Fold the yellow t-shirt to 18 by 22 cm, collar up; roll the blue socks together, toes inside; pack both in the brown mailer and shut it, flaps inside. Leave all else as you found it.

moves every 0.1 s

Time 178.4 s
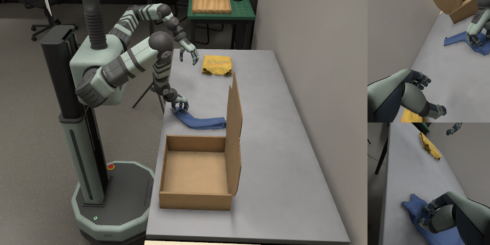C539 R495724554500600500580500560027t513519605i518557608m503560607r488560604e480616503 L507689616500600500412500548060t513497605i517424605m504424605r489424602e435647669

Ri499518498r501514499
Ri499509498r501508499
Rr501503499
hold
Rm500501500
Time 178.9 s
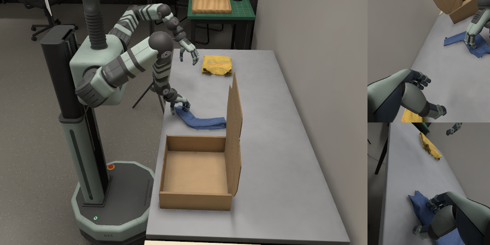C539 R495724554500600500580500560049t513508604i517570605m503570605r489571602e480616503 L507689616500600500412500548060t513497605i517424605m504424605r489424602e435647669

R499499499
R499493499
R500486499
R499478499
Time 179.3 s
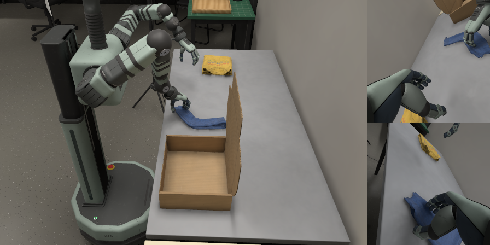C539 R495721554500600500580500560050t513508604i517570605m503571605r489571602e478614502 L507689616500600500412500548060t513497605i517424605m504424605r489424602e435647669

R499475499
R499483499
hold
hold
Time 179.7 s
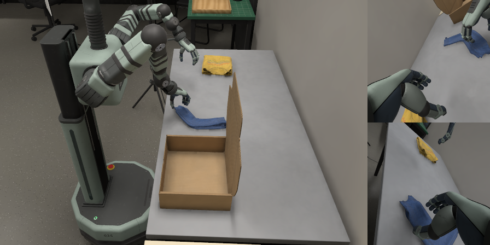C539 R495714554500600500580500560050t513508604i517570605m503571605r489571602e475608500 L507689616500600500412500548060t513497605i517424605m504424605r489424602e435647669

hold
B499499500
B493493500
B483483500
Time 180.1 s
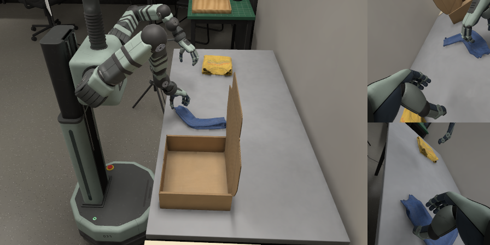C539 R494715553499600499580501560050t513508604i517570605m503571605r489571602e474608499 L506690615500600500412500548060t513497605i517424605m504424605r489424602e434647668

B475474500
B473472500
B478478500
B489490500
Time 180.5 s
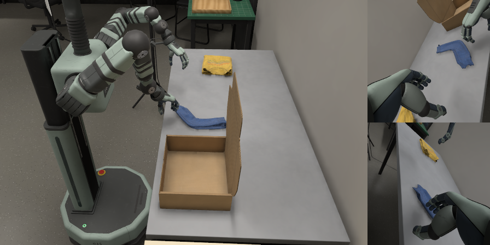C539 R481714541501600501580499560050t513508604i517570605m503571605r489571602e463608489 L493688603501600501412501548060t513497605i517424605m504424605r489424602e423647658

hold
hold
hold
hold
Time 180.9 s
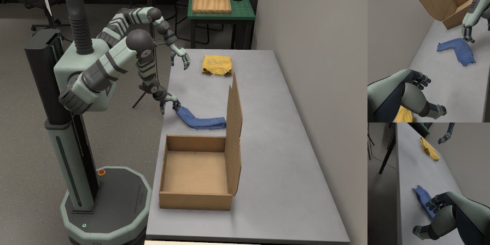C539 R484715543499600500580501560050t513508604i517570605m503571605r489571602e462609489 L495690606500600500412500548060t513497605i517424605m504424605r489424602e423647658

hold
hold
hold
hold
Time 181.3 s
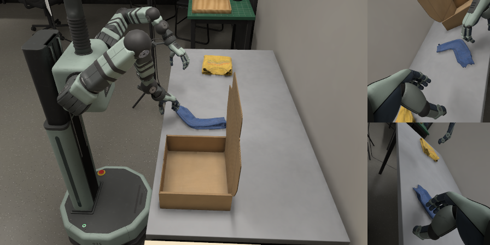C539 R483714542500600500580500560050t513508604i517570605m503571605r489571602e462608489 L495689605500600500412500548060t513497605i517424605m504424605r489424602e422647658

hold
R506492496500502500500 L500500499i500501500m500501500r500502500
R514484492500505500500 L502502498500501500500t500496500i500504500m500505500r500505500
R519480490500506500500 L503504498r500505500
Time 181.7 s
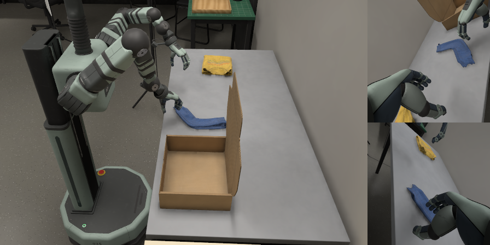C539 R487710541500600500583500556050t513508604i517570605m503571605r489571602e461606486 L495690605500600500413500549056t513495605i517426605m504427605r489427602e423647658

R521480488500507500500 L504505498500501500500i500504500m500505500r500505500
R521481485500507500500 L504505498500502500500t500496500i500504500m500504500
R521482482500508499500 L503505498i500502500m500501500
R520483478500509499500 L502507497501502499500t501483498i500509499m500505499
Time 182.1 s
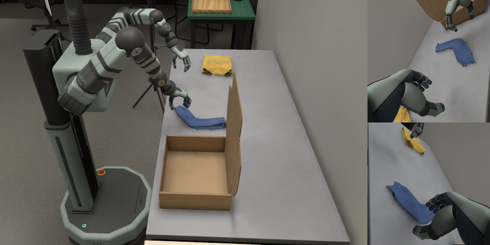C539 R496702534500600500589500546050t513508604i517570605m503571605r489571602e458602480 L497693604500600500414500551048t513491605i517430605m504431605r489430602e424646657

R520484474500510500500 L503509496501503499500t500499500i500501500m500501500
R520485468500511500500 L503510494500504500500
R521485462500512500500 L503511493500504500500
R519487457500512500500 L503511492500504500500
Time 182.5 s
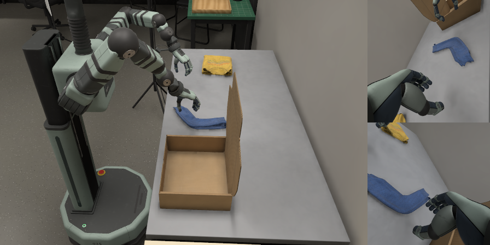C539 R505696522500600500595500532050t513508604i517570605m503571605r489571602e454600471 L499697602500600500417500555044t513489605i517432605m504432605r489430602e426646657

R515489454500512500500 L502511491500504500500
R510493452500513500500 L500511491500504500500
R505495451500513500500e491501473 L499510490500505500500
R501497450500512499500e489502471 L498508488500505499500
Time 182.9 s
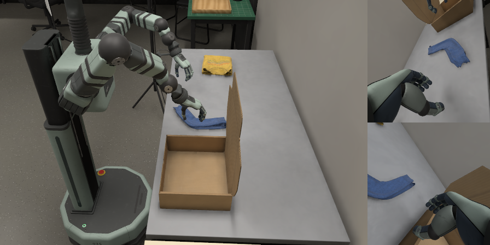C539 R510693501500600501599500514050t513508604i517570605m503571605r489571602e450599459 L500702598500600500421499561046t513490605i517431605m504432605r489430602e429644656

R500497448499512499500e487502472 L497508486500505499500
R499498446499513500500 L496507483500505500500
R499498445500513500500 L495507482499505500500
R499498445500513500500 L494507481499505500500
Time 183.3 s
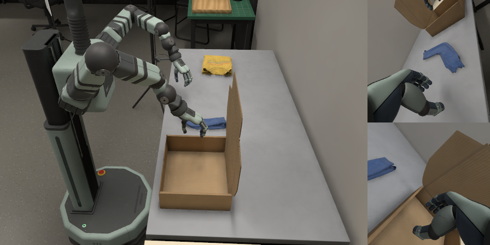C539 R510692475500600500600500492050t513508604i517570605m503571605r489571602e443600446 L499707591500600500426500567046t513490605i517431605m504432605r489430602e432643655

R499498444500513500500 L494506481500505500500
R498499444499513500500 L494505480500505500500
R497499445499513500500 L494506480500505500500
R497499448500513500500e485509479 L494506482500505500500
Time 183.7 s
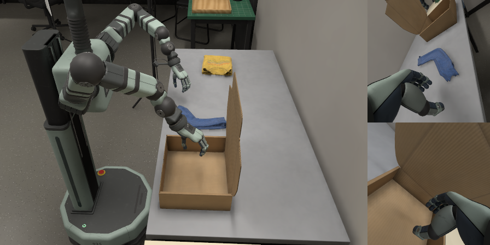C539 R509692451500600500596500473050t513508604i517570605m503571605r489571602e435602435 L496710582500600500431500573046t513490605i517431605m504432605r489430602e438640652

R496499450500513500500e486510480 L494505483500505500500
R494499451499511500500 L495504483499504499500
R491500454499510500500 L496504484
R486500456500510500500 L496505486499502499500
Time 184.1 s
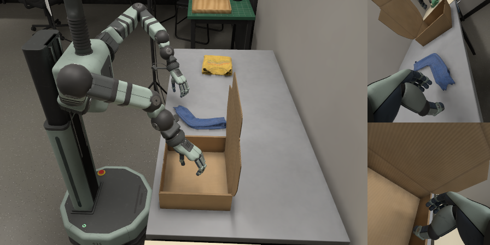C539 R506692430500600500590500457050t513508604i517570605m503571605r489571602e428606427 L495712575501600499435501576046t513490605i517431605m504432605r489430602e443639649

R483500458500510500500 L497504486499502499500
R482500466499508500500 L497503489499501499500
R484500473499506499500 L497502491499501499500
R485500478500506500500e493489507 L497502493
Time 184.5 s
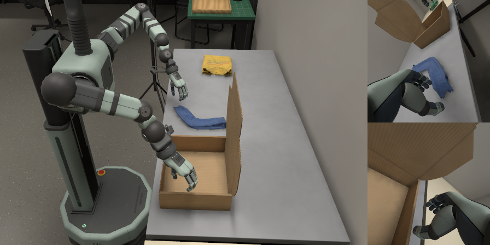C539 R499693416500600501585500447050t513508604i517570605m503571605r489571602e419609422 L494713570502600498437502578046t513490605i517431605m504432605r489430602e447638647

R482500475500506500500e503470529 L498503492499501499500
R476499470499507500500e506467535 L498504491499502499500
R471499467499508500500e504477527 L497503490499502499500
R468500467500509500500e502486518 L496502488499502499500
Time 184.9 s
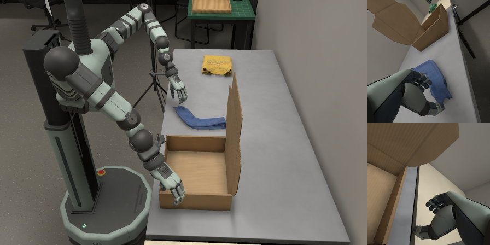C539 R490693405500600500579500439050t513508604i517570605m503571605r489571602e420597434 L493715566503600497439504579046t513490605i517431605m504432605r489430602e450638645

R468501468500508500500e501492511 L496502488
R469502470500507500500e501495507 L497502489499501500500
R471502473500507500500e503497506 L498502491499501499500
R473501476500507500500e507498506 L498502492499501499500
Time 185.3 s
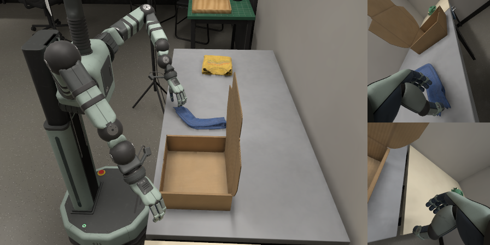C539 R476694390500600500571500430050t513508604i517570605m503571605r489571602e420594438 L492716561504600496440506580046t513490605i517431605m504432605r489430602e454638642

R474500479500506500500e508499505 L498502493499502499500
R476500481500505500500e507500503 L498501494
R482501486500504500500e506501501 L498500496
L499500498
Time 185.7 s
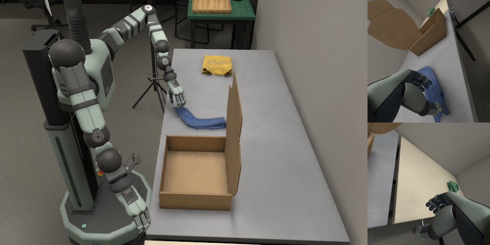C539 R468695383500600501566501425050t513508604i517570605m503571605r489571602e423594439 L492717558504600495442506581046t513490605i517431605m504432605r489430602e456638641

hold
R499499501
hold
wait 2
R499499502 L499500501
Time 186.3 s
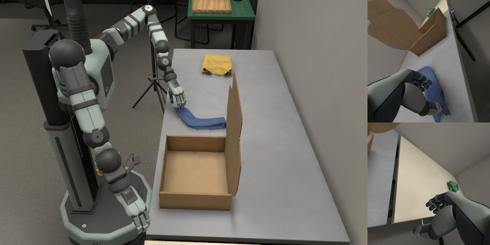C539 R467695383500600500566501425050t513508604i517570605m503571605r489571602e423594439 L492717558504600495442507581046t513490605i517431605m504432605r489430602e456638641

hold
hold
L499499501
hold
L500500501
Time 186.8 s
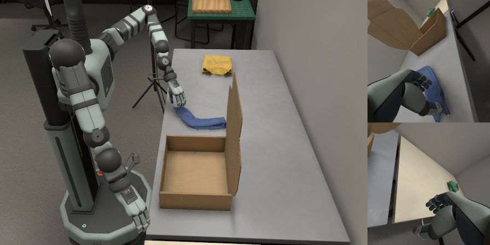C539 R467695383500600500566501425050t513508604i517570605m503571605r489571602e423594439 L492717559504600495442507581046t513490605i517431605m504432605r489430602e456638641

L503502505499502500500
L505505509499505500500
L505508510499506500500
L503511508499505500500
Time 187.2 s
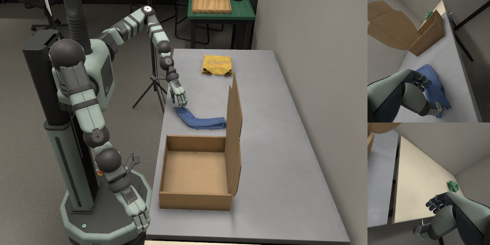C539 R467695383500600500566501425050t513508604i517570605m503571605r489571602e423594439 L494718561504600494446507584046t513490605i517431605m504432605r489430602e454640643

L501512504500503500500
L500511501
L499506500
hold
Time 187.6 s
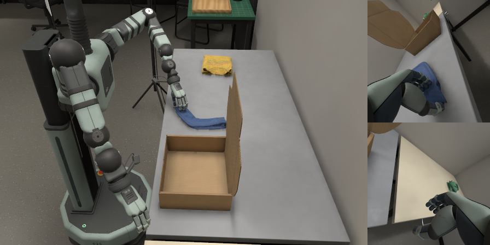C539 R467695383500600500566501425050t513508604i517570605m503571605r489571602e423594439 L494723562503600494449507586046t513490605i517431605m504432605r489430602e455643643

L499500500
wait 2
L500500501
L499501501
L499502500
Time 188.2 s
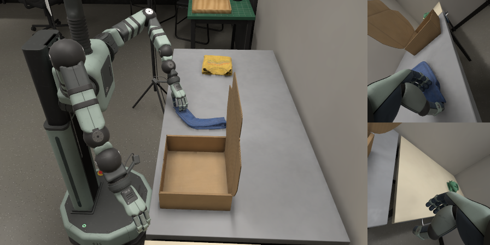C539 R467695383500600500566501425050t513508604i517570605m503571605r489571602e423594439 L494724562503600494449507585046t513490605i517431605m504432605r489430602e455643643

L499502500
L500502500
hold
L499502501
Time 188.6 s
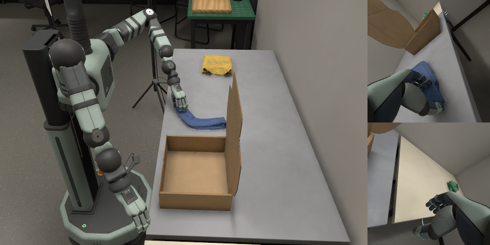C539 R467695383500600500566501425050t513508604i517570605m503571605r489571602e423594439 L495725562503600494449507585046t513490605i517431605m504432605r489431602e455643642

L499502501
L499502500
L500502499t500499500i500502500m500501500r500502500
L500502499t500496500r500505500
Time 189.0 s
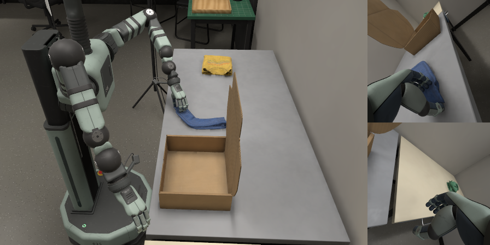C539 R467694383500600500566500425050t513508604i517570605m503571605r489571602e423594439 L495725562504600494449507585047t513491605i517432605m504432605r489431602e456643642

L500502499t500488499i500506500m500503500r500506500
L500502499t501482497i500508499m500504499
L500502498t501481497i500509499m500505499r500504500
Lt501485497i500510498m500507499r500506500
